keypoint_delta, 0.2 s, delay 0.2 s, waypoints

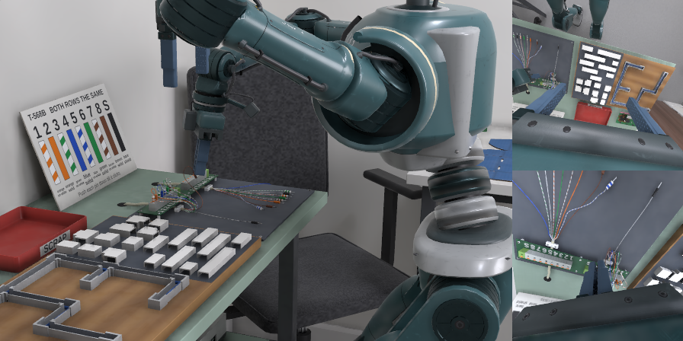R -109 493 1616, -16 99 -4, 23 0 -97, 4. L -108 250 1338, 0 100 0, -35 0 -94, 110. Base. Camera 1376, 0 29 96, 100 -1 0

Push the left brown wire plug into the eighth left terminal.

R497520527444482469447482480 L500500501 B500500500
